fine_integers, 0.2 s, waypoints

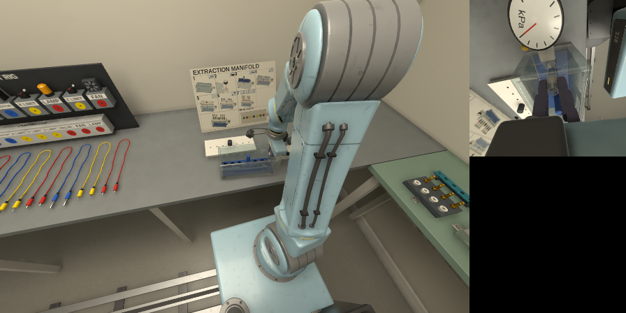R 387 -87 105, 0 0 -100, -99 12 0, 15. Base. Head -15 52. Camera 13 165 608, 60 -16 -79, -26 -97 0
38681,-8730,10526,-20881,23443,52,1459,0,0,0,-2620,9059

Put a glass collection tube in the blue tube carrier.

38681,-8743,9288,-20880,23438,51,1083,-1,15,-2,-2616,9059
